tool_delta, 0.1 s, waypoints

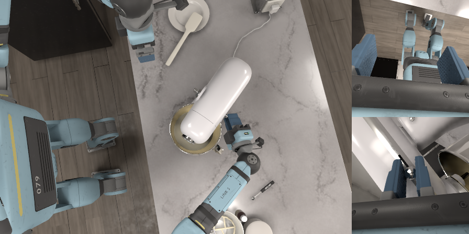R 210 921 122, -22 35 91, -29 87 -41, 17. L -77 601 282, 0 100 0, 20 0 -98, 94. Camera 1160, 1 99 14, 100 -1 0

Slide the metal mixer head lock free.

R499501500500500500525 L500500500
